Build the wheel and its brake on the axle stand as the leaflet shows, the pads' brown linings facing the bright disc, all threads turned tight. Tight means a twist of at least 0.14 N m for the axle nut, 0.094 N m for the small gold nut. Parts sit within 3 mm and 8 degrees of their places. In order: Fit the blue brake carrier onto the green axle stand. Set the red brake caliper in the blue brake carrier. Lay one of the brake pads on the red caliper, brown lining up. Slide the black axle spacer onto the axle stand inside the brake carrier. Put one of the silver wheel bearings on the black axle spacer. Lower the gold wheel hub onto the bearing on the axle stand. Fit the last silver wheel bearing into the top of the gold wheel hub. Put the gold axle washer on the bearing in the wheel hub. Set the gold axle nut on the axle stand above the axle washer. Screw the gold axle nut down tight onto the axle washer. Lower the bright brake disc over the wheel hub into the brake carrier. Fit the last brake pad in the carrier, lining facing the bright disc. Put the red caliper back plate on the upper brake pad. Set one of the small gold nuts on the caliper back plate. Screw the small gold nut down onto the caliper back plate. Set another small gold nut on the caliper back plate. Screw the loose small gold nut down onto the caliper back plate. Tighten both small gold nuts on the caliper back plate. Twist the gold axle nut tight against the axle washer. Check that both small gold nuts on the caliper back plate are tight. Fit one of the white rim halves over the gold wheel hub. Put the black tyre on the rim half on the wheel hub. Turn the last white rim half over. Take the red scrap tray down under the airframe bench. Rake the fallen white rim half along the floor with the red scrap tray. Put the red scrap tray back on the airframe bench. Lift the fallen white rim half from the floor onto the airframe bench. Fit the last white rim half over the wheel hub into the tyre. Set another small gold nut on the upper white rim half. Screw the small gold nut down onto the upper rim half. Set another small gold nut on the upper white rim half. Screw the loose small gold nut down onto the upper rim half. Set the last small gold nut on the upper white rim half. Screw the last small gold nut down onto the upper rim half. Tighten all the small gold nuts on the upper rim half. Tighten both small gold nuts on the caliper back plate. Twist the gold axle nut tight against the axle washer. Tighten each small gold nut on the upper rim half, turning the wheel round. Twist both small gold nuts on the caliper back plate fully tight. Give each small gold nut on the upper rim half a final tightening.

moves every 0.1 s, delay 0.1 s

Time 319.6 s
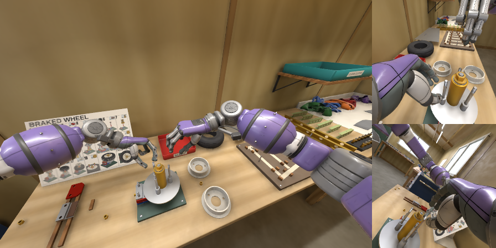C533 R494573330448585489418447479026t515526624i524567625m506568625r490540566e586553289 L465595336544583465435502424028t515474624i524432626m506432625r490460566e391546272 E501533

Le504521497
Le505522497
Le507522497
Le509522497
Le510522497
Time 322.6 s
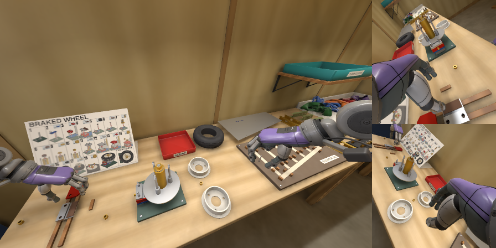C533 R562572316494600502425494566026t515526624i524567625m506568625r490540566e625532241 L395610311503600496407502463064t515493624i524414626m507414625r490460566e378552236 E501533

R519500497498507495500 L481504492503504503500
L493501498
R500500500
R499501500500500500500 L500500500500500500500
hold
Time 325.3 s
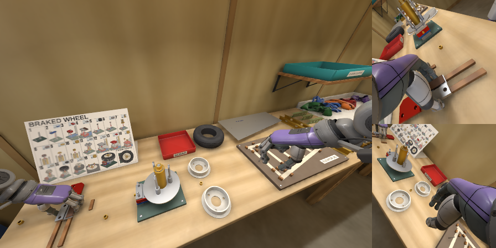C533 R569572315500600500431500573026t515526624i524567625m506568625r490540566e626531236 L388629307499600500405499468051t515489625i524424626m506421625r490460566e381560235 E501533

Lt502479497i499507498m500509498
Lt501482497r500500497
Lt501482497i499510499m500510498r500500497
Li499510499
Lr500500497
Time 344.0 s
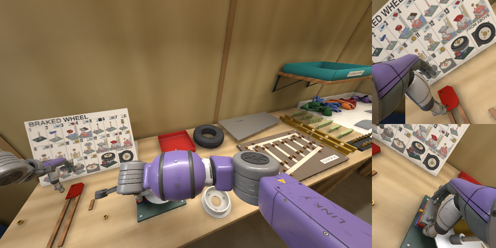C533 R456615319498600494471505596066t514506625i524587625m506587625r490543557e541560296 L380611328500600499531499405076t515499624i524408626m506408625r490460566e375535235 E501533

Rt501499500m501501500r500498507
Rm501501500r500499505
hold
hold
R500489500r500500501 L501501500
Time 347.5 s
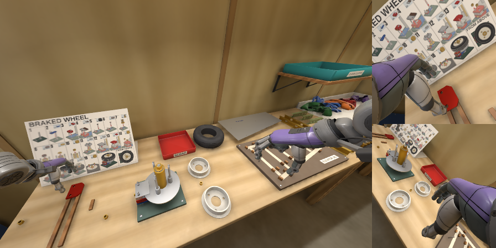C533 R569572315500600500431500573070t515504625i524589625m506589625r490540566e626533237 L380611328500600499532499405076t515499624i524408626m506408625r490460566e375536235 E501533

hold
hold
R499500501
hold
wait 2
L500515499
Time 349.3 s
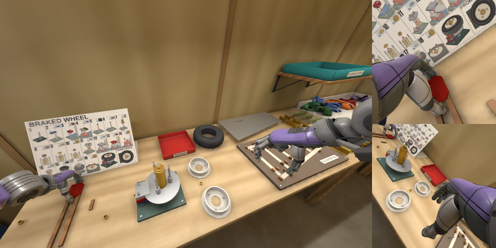C533 R569572315500600500431500573070t515504625i524589625m506589625r490540566e626533238 L380629327500600500532500405073t515497624i524409626m506410625r490460566e377547238 E501533

Lt500495500i500504500m500505500
Lt500496500i500504500m500505500
Lt500496500i500504500m500505500
Lt500501500i500504500m501500500
Li500504500m500499500
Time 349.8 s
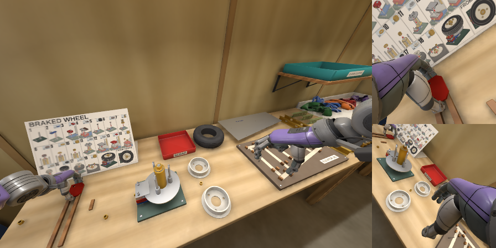C533 R569572315500600500431500573070t515504625i524589625m506589625r490540566e626533237 L380629327500600500531500405062t515492624i524415626m506416626r490460566e377547238 E501533

Lt500496500i499500500m500502500
Lt500488500i499502500m500506499r500500498
Lt501481499i499506500m500509499r500500497
Lt501482498i500508499m500509498r500500497
Lt501482498i500509499m500510498r500500497
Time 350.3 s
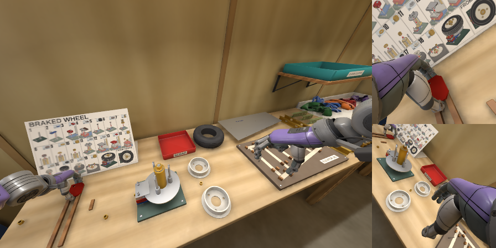C533 R569572315500600500431500573070t515504625i524589625m506589625r490540566e626533238 L380629327500600500532500405060t515490625i523416626m506416626r490460563e377547238 E501533

Lr500500497
Lr500500497
Lr500499497
hold
L500499500r500499498
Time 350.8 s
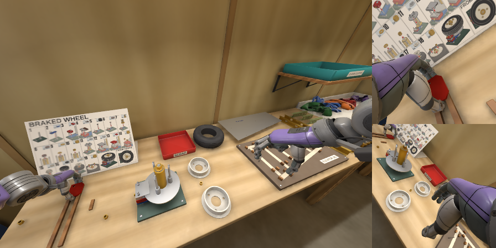C533 R569572315500600500431500573070t515504625i524589625m506589625r490540566e626533238 L380629327500600500532500405059t515490624i524416625m507417625r490459559e377547238 E501533

L500491500
L501481500r500499498
L510472499
L522468498
L538473497
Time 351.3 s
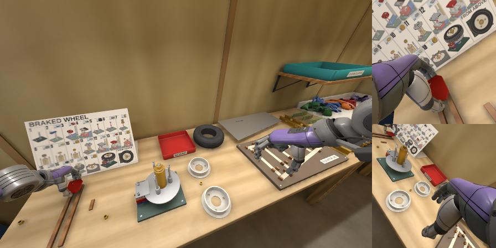C533 R569572315500600500431500573070t515504625i524589625m506589625r490540566e626533238 L383620327500600500532500405059t515490624i524416625m507417625r490458556e376542237 E501533

L549482496
L554488495
L555489495e504516510
L555488495
L556488495
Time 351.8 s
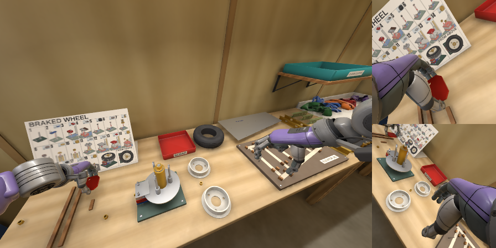C533 R569572315500600500431500573070t515504625i524589625m506589625r490540566e626533238 L409612325500600501532501405059t515490624i524416625m507417625r490458556e376543238 E501533

L556488495
L554488495
L555488495
L555489495e527535533
L556489495e532533537
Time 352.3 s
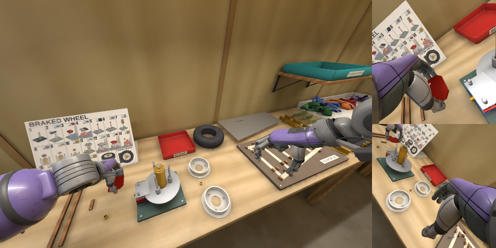C533 R569571315500600500431500573070t515504625i524589625m506589625r490540566e626533238 L438605322500600501532501405059t515490624i524416625m507417625r490458556e384560249 E501533

L551491495e534528535
L538502496
L523513498
L510514499
L503506500
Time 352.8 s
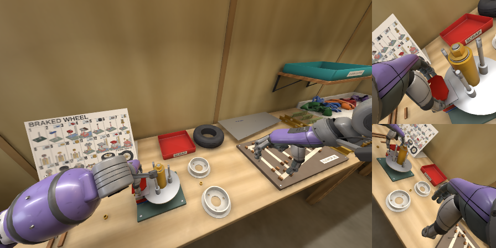C533 R568571315500600500431500573070t515504625i524589625m506589625r490540566e626533237 L457606320500600500532500405059t515490624i524416625m507417625r490458556e398573263 E501533

hold
hold
L500503500500501502500
L500506500500501503500
L500507500
L499506499
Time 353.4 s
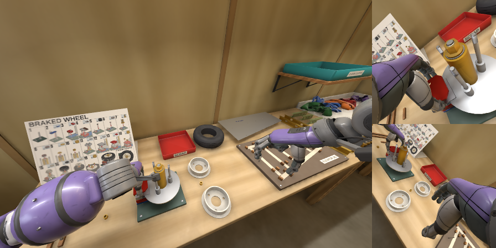C533 R569571315500600500431500573070t515504625i524589625m506589625r490540566e626533237 L458607320498600501531501405059t515490624i524416625m507417625r490458556e400575263 E501533

hold
L500501500
hold
hold
L500502500
L500505500
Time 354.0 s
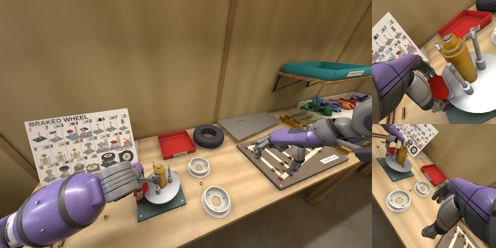C533 R569571315500600500431500573070t515504625i524589625m506589625r490540566e626533237 L458609320497600500531501405059t515490624i524416625m507417625r490458556e400575262 E501533

L500507500
L500507500
L500506500500501499500
L500505500
L500503500500500500500
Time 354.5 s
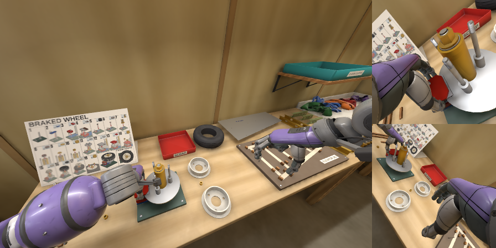C533 R569571315500600500431500573070t515504625i524589625m506589625r490540566e626533237 L458612320498600500530501405059t515490624i524416625m507417625r490458556e399576261 E501533

hold
hold
hold
Lt500491500i500504500m499505500
Lt501500500i500500501m500501500
Lt500501500i500499500m500499500
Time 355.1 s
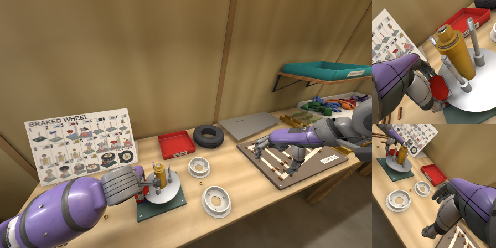C533 R569571315500600500431500573070t515504625i524589625m506589625r490540566e626533237 L458613320498600500530501405060t515491625i524416625m507416625r490458556e400576261 E501533

Lt500501500i500499500m500498500
Lt500501500i500498500m500498500
Lt500502500i500497500m500497500
Lt500505500i500494500m500494500r500501504
Lr500501505
Lr500501505
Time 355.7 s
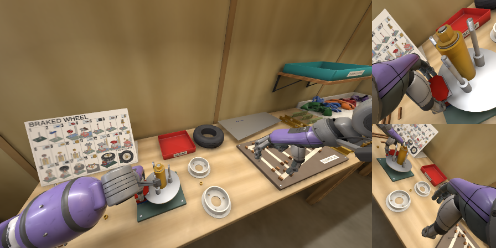C533 R569571315500600500431500573070t515504625i524589625m506589625r490540566e626533237 L458613320498600500530501405069t515495625i524411626m507411626r490458557e400576261 E501533

Lr500501505
Lr500501505
hold
hold
L500490500
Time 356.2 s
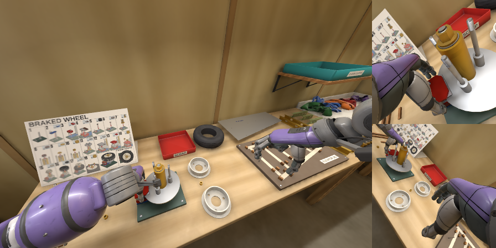C533 R569571315500600500431500573070t515504625i524589625m506589625r490540566e626533237 L458613320498600500530501405075t515498625i524408626m507408626r490460565e400576261 E501533

L499478500500501500500
L496469500500506500500
L491467499499512500500e481475499
L488471499499517500500
L487476499500519499500
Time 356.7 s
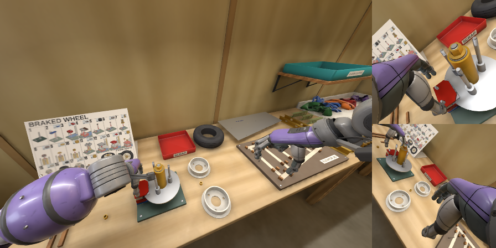C533 R568572315500600500431500573070t515504625i524589625m506589625r490540566e626533237 L456602319498600500522501402075t515498625i524408626m507408626r490460566e396571262 E501533

L487480499500520499500
L486480499500520499500
L486481499499520499500
L486480500500520500500
L486480500500520500500
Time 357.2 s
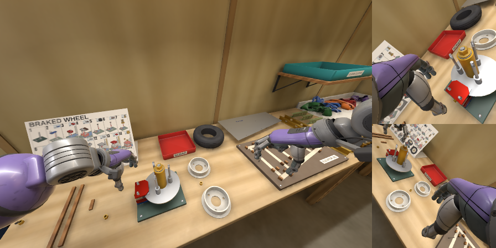C533 R569572315500600500431500573070t515504625i524589625m506589625r490540566e626533238 L449591319499600500486500401075t515498625i524408626m507408626r490460566e384555253 E501533

L486481499499520499500
L486481499499520499500
L486480499500520499500
L486480500500520500500
L486481500500520500500
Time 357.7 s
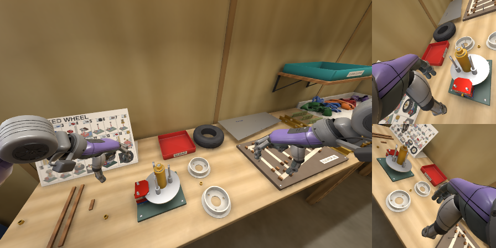C533 R569572315500600500431500573070t515504625i524589625m506589625r490540566e626533238 L442580319500600500452500412075t515498625i524408626m507408626r490460566e378542245 E501533

L487481499500520500500
L488483499499517500500
L493489499499511500500
L498497500500505499500
hold
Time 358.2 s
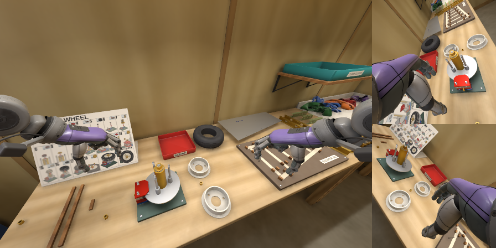C533 R569572315500600500431500573070t515504625i524589625m506589625r490540566e626533238 L436572319500600500428500431075t515498625i524408626m507408626r490460566e377539243 E501533

L500500500500500500500
hold
hold
hold
B500502502
B500506505
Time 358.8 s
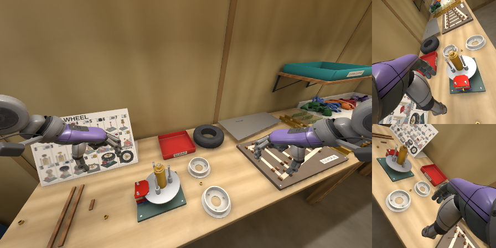C533 R569572315500600500431500573070t515504625i524589625m506589625r490540566e626533238 L436572319500600500427500432075t515498625i524408626m507408626r490460566e377539243 E501533

B500511509
L498501500 B499516512
B499520515
B499524518
B499528521
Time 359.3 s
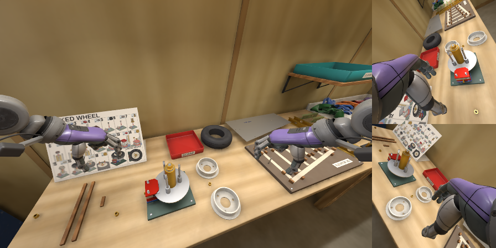C533 R568572315500600500431500573070t515504625i524589625m506589625r490540566e627533237 L436572319500600500427500432075t515498625i524408626m507408626r490460566e378539244 E501533

B499531524
B499533526
B498535527
B498537528
B498538529
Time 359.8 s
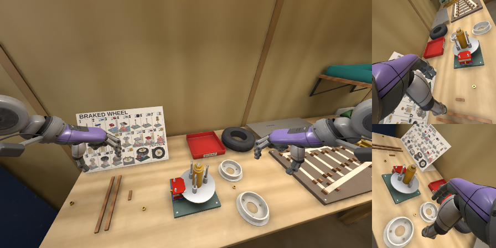C533 R568572315500600500431500573070t515504625i524589625m506589625r490540566e628533236 L436572318500600500427500432075t515498625i524408626m507408626r490460566e379538244 E501533

B498539530
B498540530
B498539530
B498538529
B498536528
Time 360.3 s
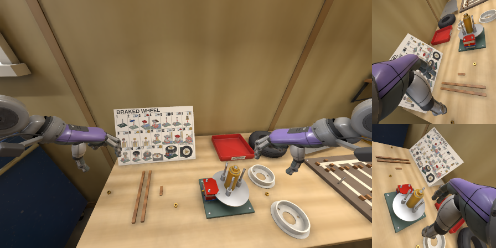C533 R569572315500600500431500573070t515504625i524589625m506589625r490540566e629533236 L436572319500600500427500432075t515498625i524408626m507408626r490460566e379538244 E501533

B499535527
B499532525
B499529522
B499525519
B499522517
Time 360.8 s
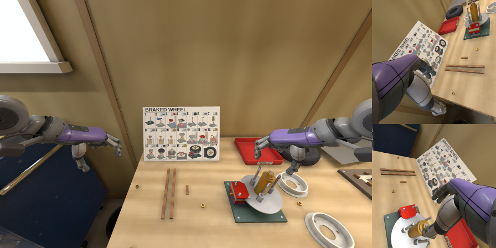C533 R569572315500600500431500573070t515504625i524589625m506589625r490540566e628533237 L436572319500600500427500432075t515498625i524408626m507408626r490460566e379538244 E501533

B499518514
B499513511
B500509507
hold
hold
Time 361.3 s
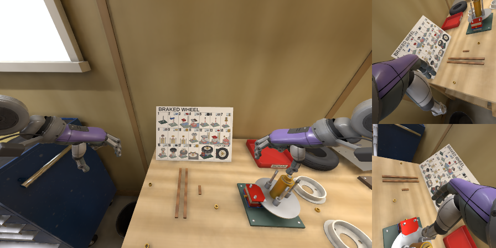C533 R569572315500600500431500573070t515504625i524589625m506589625r490540566e627533238 L436572319500600500427500432075t515498625i524408626m507408626r490460566e377539243 E501533

hold
hold
hold
hold
hold
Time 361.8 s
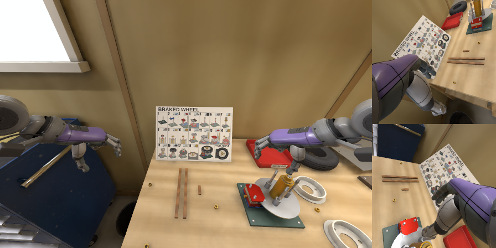C533 R569572315500600500431500573070t515504625i524589625m506589625r490540566e626533238 L436572319500600500427500432075t515498625i524408626m507408626r490460566e377539243 E501533

hold
R487505502500498500500t500503500i500496500m500496500
R472510505500496500500t500509500i500490500m500490500
R462514507500495500500t500511500i500488500m500488500
R460515507500494500500t500511500i500488500m500488500
R459516506500494500500t500510500i500488500m500488500
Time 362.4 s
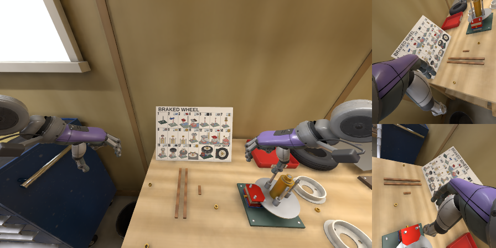C533 R559575317500600500428500570054t515512625i524580625m506580625r490540566e624537245 L436572319500600500427500432075t515498625i524408626m507408626r490460566e377539243 E501533

R459516506500494500500t500510500i500495500m500495500
R458516507500494500500t500508500i500495500m500495500
R459516508500494500500t500502499m500497499e481514531
R458516507500494500500t500501500m500498500e478513531
R459515507501494500500t500503500m500499500e477513529
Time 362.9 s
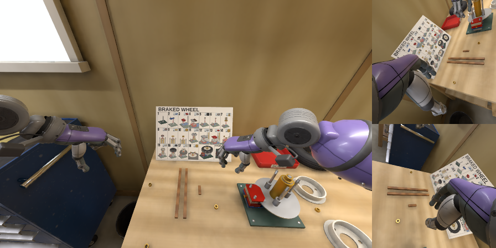C533 R538584321500600499421501561029t515525624i524569625m506569625r490540566e615546262 L436572319500600500427500432075t515498625i524408626m507408626r490460566e377539243 E501533

R459516507501495501500t501510498i499496499m500496499r500500498
R458515507501494501500t500501500i500499500m500499500r500499500
R459515507500494500500r500500501
R459516507500494500500r500500501
R459516507500494500500i500501500
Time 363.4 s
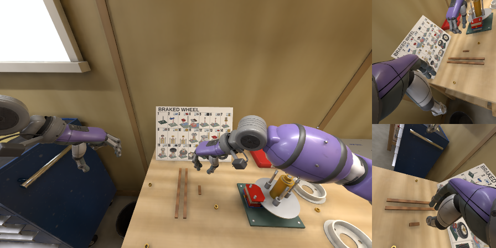C533 R516592325500600500415500552024t515528624i524566625m506567625r490540566e602553277 L436572319500600500427500432075t515498625i524408626m507408626r490460566e377539243 E501533

R459515507501495500500
R458516507501494500500
R458516507500494501500e465508517
R460515507500494501500e465506515
R460515507501495500500e464506513
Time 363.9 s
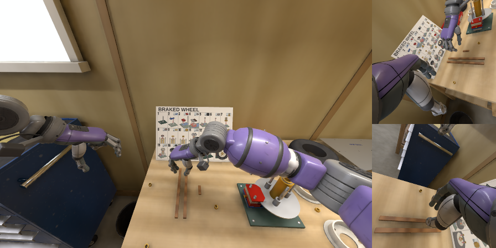C533 R494600328500600499410501543026t515526624i524567625m506567625r490540566e583559288 L436572319500600500427500432075t515498625i524408626m507408626r490460566e377539243 E501533

R460516506501495500500e462507512
R458516507500494500500
R458516507500494501500
R459515507501494501500
R462514506501495500500
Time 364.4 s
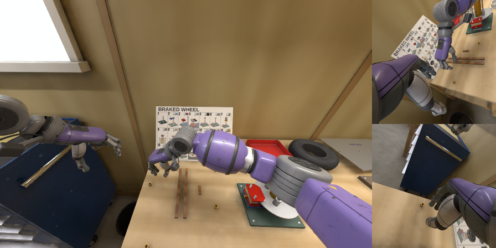C533 R473608332500600499406501533026t515526624i524567625m506567625r490540566e563562294 L436572319500600500427500432075t515498625i524408626m507408626r490460566e377539243 E501533

R468512505500496500500
R481507503500497500500
hold
R500499501501500501500
R501500500
